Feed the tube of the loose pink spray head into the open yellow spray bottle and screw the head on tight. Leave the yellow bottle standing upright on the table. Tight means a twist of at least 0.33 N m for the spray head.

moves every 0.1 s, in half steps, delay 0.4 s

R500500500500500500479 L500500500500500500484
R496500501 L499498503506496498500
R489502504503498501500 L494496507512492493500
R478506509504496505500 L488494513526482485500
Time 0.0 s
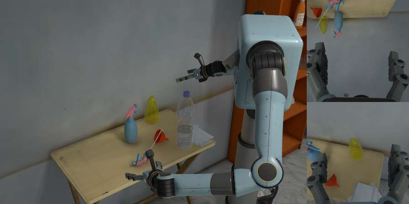C530 R536711696426545550559508580104e657687679 L485728521462543582409498459104e583684467

R467510513507494506500 L480490521543470479500
R454510518507494508500 L476490520555460472500
R446512521510492509500 L471492518564456466500
R441514524511490511500 L467496513569454462500
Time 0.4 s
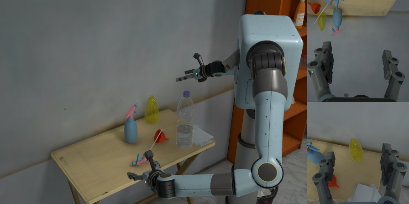C530 R533712697425543549558508581083e656688679 L484727522459537583412507454088e584686469

R441514524513490510500 L464504508570452459500
R441514524513490510500 L463510504567452458500
R441514524511490511500 L460518503567452458500
R444512522510490509500 L460522507567450458500
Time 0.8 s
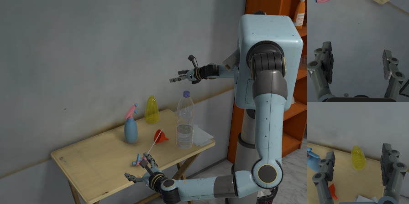C530 R523714701420535548553505585083e649692678 L478726526440514579434548442088e587692476

R450512520510492509500 L459526512567450456500
R461510516507494508500 L458526514565450457500
R474506510504496505500 L455524518563448458500
R485502506 L452522521564446455500
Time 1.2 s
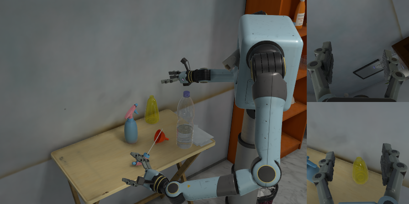C530 R511717706414526545547502588083e640697677 L470730527419501558472587459088e590699488

L451516524568442454500
L455508522565442457500
L462508517560448461500
L466506518559452464500
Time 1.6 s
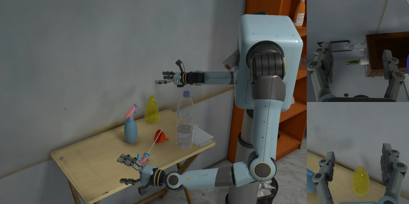C530 R505719708412521543544500590083e634699677 L461735530404509528509600499088e591705505

L468508521562452462500
L471512531567454458500
L477518539569456457500
L486522551568460456500
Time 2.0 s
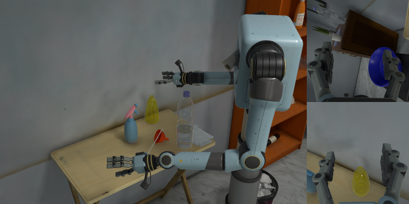C530 R505719708412521543544500590083e634699677 L453737534405531500527583548088e585708521

L492522561568464454500
L498518572566466450500
L506514579565468448500
L513506587560470446500
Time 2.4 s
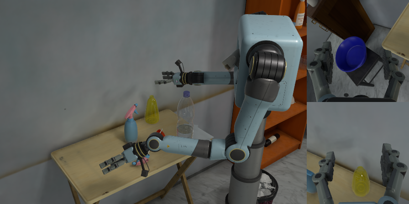C530 R505719708412521543544500590083e634699677 L449741542419559494524542588088e573706532

L521500591557472443500
L527492595551472439500
L534486596546472437500
L541480598540472432500
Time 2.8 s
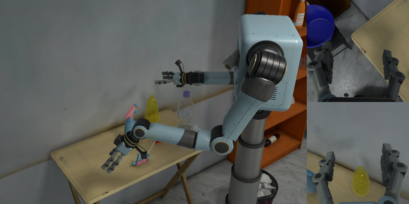C530 R505719708412521543544500590083e634699677 L450744558445583510507493600088e559701537

L546476600534472428500
L551474600529472426500
L553474600522472425500
L555472594516472427500
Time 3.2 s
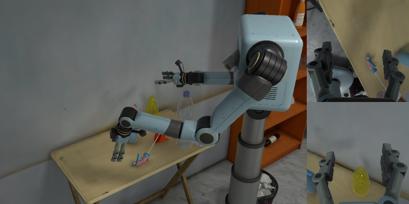C530 R504719708412521543544500590083e634699677 L456742578479593531476465590088e546693543

L553470584511472431500
L547474563508478443500
L533480541503486460500
L519488520502492478500
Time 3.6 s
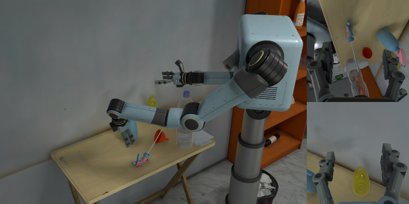C530 R504719708412521543544500590083e634699677 L467736598519587545442473577088e532680550

hold
hold
hold
hold
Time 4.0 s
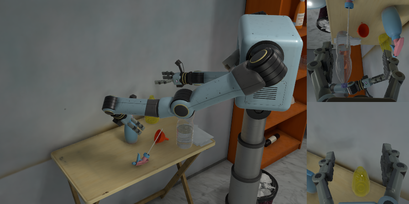C530 R504719708412521543544500590083e634699677 L474732608538577551427491568088e525670553

hold
R502502499 L500504500
R502510499e500512500 L500512500e502514499
R500524500e501526502 L500524500e502530499
R500538500e501540502 L502538499e504548500
R500548500e500544500 L500548500e500546500
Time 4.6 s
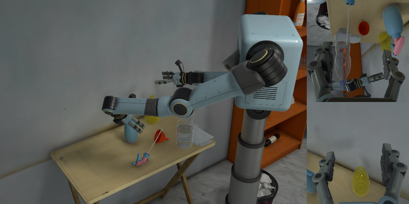C530 R505719708412521543544500590083e634699677 L474732608539577551427491568088e525670553

R502558499e500548494 L500558500e496544500
R500556500e499548496 L500556500e496544500
R500548500e499546498 L502550499e500548500
R500542500e500544500 L500544500e502550499
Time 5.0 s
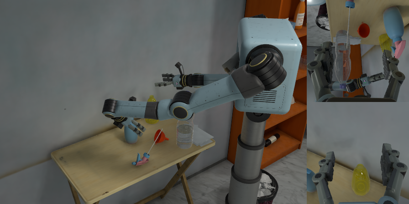C530 R505725708412521543544500590083e634706677 L474738608539577551427491568088e525677553

R502544499e501544502 L500544500e502550499
R502546499e501546502 L500544500e502552499
R500544500e501544502 L502544499e503554501
R500544500e500544500 L502544499e502550499
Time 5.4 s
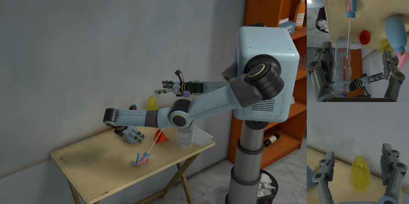C530 R504736708412521543544500590083e634715676 L474749608539577551427491568088e525686553

R500542500e500542500 L500544500e502548499
R502542499e501542502 L500540500e500550500
R500540500e501542502 L500540500e503552501
R500542500e501542502 L500542500e503552501
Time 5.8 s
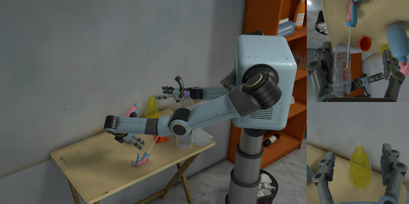C530 R505745708412521543544500590083e634724676 L474758608539577551427491568088e525697553

R500542500e501544502 L500542500e503552501
R500540500e501542504 L500538500e503554501
R500530500e503540507 L502530499e505556502
R500516500e503526507 L500518500e504540500
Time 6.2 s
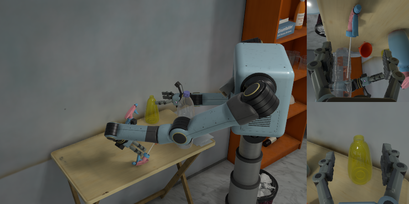C530 R505754708412521543544500590083e634733677 L474767608539577551427491568088e525707553

hold
hold
hold
hold
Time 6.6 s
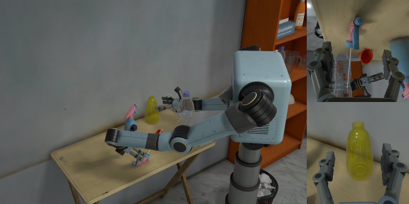C530 R504761708412521543544500590083e634740678 L474774608538577551427491568088e526717553

hold
R493502503 L506508504500500500464
R484502509 L512516508
R470504516 L521532515
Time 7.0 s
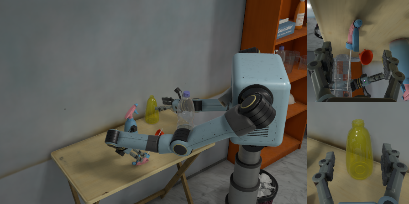C530 R505761708412521543544500590083e634740678 L474774608538577551427491568088e526717553

R461504522 L525540520500502500500
R458506523501498502500 L528546521
R459506521 L525544520
R464508518 L523538519
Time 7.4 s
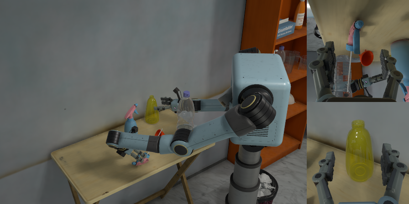C530 R501761710412521543544500590083e631741678 L476778610539577551427491568069e528718554

R467506515 L517530517
R477506511 L513520510
R486504508 L509512505
R495502504
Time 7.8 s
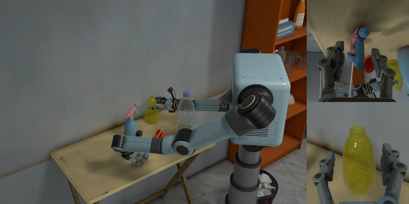C530 R493763714412520542543500590083e622743679 L481786614539576551428491569052e530719556

hold
R500498500
hold
hold
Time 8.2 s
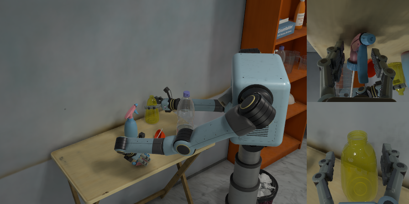C530 R489764716412520542543500590083e618744679 L483789616539577551428491568052e530720557

R500500500502500499469 L500500500500500500460
L500500500500500500460
L500500500500500500460
L499500498500500500461
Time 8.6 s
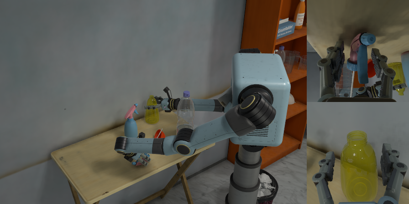C530 R489764716412520542543500590083e618743679 L483789616539577551428491568052e530720557

hold
hold
hold
L502500499
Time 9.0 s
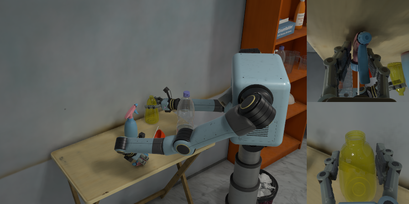C530 R489764716412520543543499590063e618744679 L483790616539577551428491569026e530719557

hold
hold
L500498500
R502492499e499494498 L500492500e500492500
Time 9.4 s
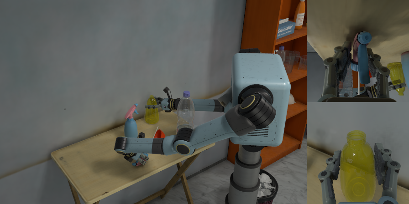C530 R489764716412520543543499590060e618744679 L483790616539577551428491568025e530719557

R500482500e499484498 L500480500e500480500
R500466500e499470498 L500468500e498464501
R500456500e499460498 L500456500e500456500
R502446499e501456502 L500446500e504456500
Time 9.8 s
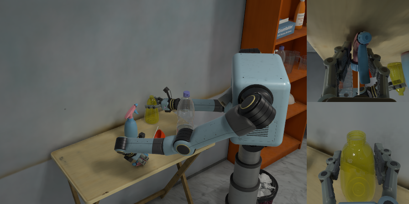C530 R489764716412520543543499590060e618743679 L483789616539577551428491568025e530719557

R502448499e501456502 L500446500e504456500
R502452499e500458500 L502454499e502454499
R500456500e499458498 L502458499e499452498
R500456500e499458498 L500456500e499452498
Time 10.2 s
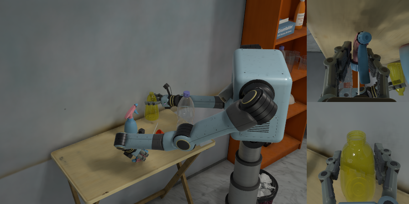C530 R489755716412520543543499590060e618736679 L483781616539577551428491568025e530712557

R500458500e499458496 L500456500e497452499
R502460499e499458496 L500460500e496450500
R500458500e499458496 L500458500e497452499
R501458497e499458496 L502458499e497452499
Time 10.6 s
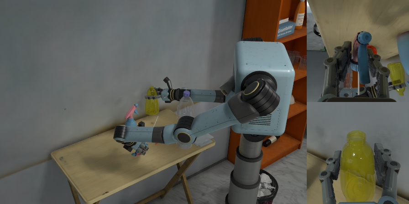C530 R489746716412520543543499590060e618728679 L483772616539577551428491568025e530702557

R500458500e499458496 L502458499e497452499
R502458499e499458498 L502458499e497452499
R500454500e500458500 L499456498e500454500
R502456499e499458498 L500458500e498454501
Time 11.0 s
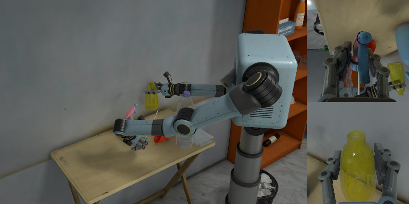C530 R489736716412520543543499590060e618719679 L483762616539577551428491569025e530692557

R502460499e499458498 L502460499e497452499
R502458499e499458498 L502456499e500454500
R500458500e499456496 L500456500e497452499
R500464500e498458494 L500466500e489440500
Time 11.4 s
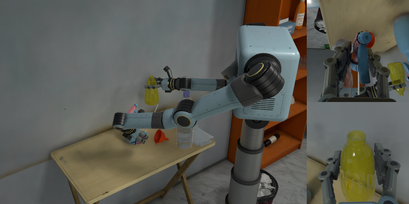C530 R489729716412520543543499590060e618711678 L483755616539577551428491568025e529683557

R500478500e497468493 L500478500e485446500
L499490498
hold
hold
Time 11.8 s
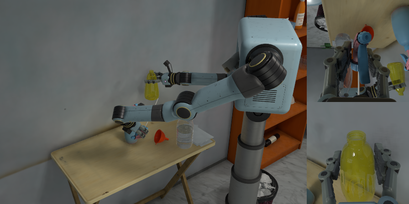C530 R489720716412520543543499590060e618702678 L483746616539577551428491568025e528673557

hold
hold
R504504490500506500500 L502492499507504502500
R509512479500510500500 L504484500516508502500
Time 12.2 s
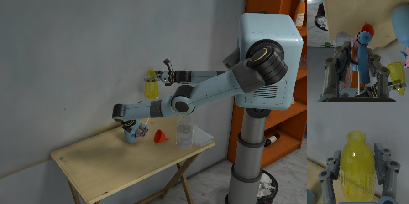C530 R489720716412520543543499590060e618700678 L483746616539577551428491568025e527669557

R506516465502504506500 L507470497530516505500
R500516457506490509500 L511456496543524511500
R487512458506472509500 L509438496553530520500
R480504465503460507500 L506428500556530527500
R480498478502462506500 L501436504545524527500
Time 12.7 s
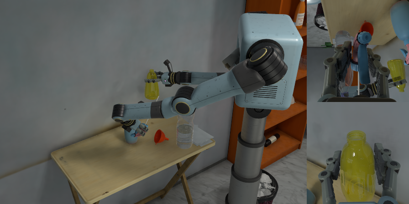C530 R490722714414520546547499588060e618702672 L484744616540573555430486570025e529673555

R489494487502470506500 L500452504530516522500
R492492490501476504500 L496462506523512519500
R493494488499478503500 L495464504520510518500
R493494488498478501500 L495464504520510518500
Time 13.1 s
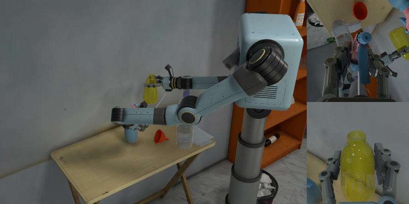C530 R487724706405513529529499596060e618701674 L485732615542558570449451571025e534680551

R492490486500472500500 L491456506522510523500
R489480478500460500500 L485430512533514541500
R486468471499450503500 L477408518539514555500
R486458465500444500500 L471398518541514565500
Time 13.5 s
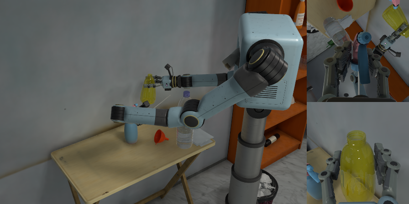C530 R485723703401511513513499599060e618700679 L484724616540552575463434566025e536682550

R486448460499442498500 L467398513542510567500
R483442453500442496500 L462400507540506568500
R473438444502444495500 L460404501537502567500
R460434432506450493500 L458404497537498567500
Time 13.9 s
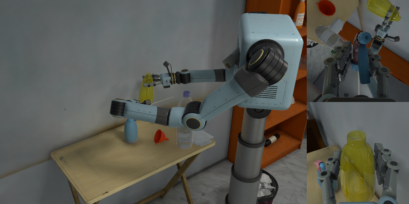C530 R483718699402510485485499599060e614696687 L480710619532545583491414550025e538684550

R447438420508456493500 L457402494537494565500
R439448412509464494500 L456398492538490562500
R439462406507472497500 L455394490537486561500
R441476401504478499500 L456392492536484557500
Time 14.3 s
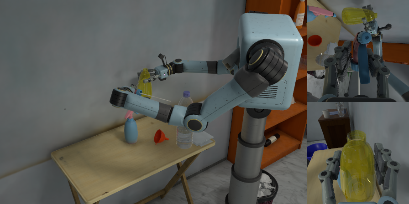C530 R479707689415513449448499586060e600692692 L472690620517534593536411526025e538685548

R447488398502482499500 L458392493532482554500
R453500394500482500500 L460392492528480555500
R459508391499482498500 L459392488523476558500
R465514389497484499500 L455394484518474562500
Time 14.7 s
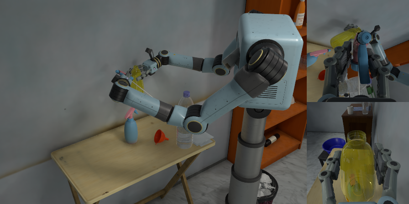C530 R467699671430520432430497571060e581691683 L463670619500513599570430510025e537685545

R467516390497486499500 L454402477512472564500
R467518390497486499500 L456422477507472562500
R465514391497488499500 L463444478504474552500
R463508392499490498500 L474474484501482536500
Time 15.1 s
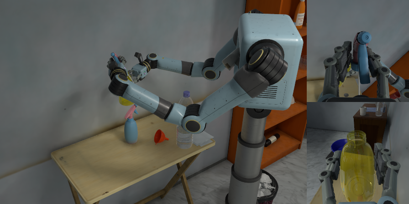C530 R456700647440519422420498560060e567690670 L453646617483490598593465513025e535683545

R464502398502494499500 L486498491499490520500
R466496410504496500500 L494518496499494509500
R471494428504496500500 L499522498
R481494452 L502518499
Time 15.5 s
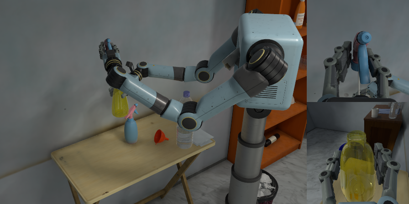C530 R449703625448518417415500553060e557686657 L446634612473479594596500528025e532680544

R489496472 L501510502
R497498488
hold
hold
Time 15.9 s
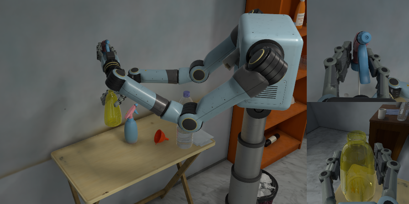C530 R443702609451520415413499550060e550680649 L445637612471478593595504530025e533681544

L502500499
hold
hold
L501504497
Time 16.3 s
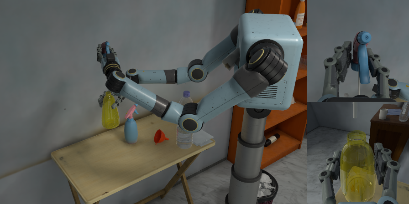C530 R442702607450520416414499551060e550680648 L445638612471478593595504530025e533681544

L500512496
L500526496499500503500
L500534496
L501542497
L501548497
L501558497
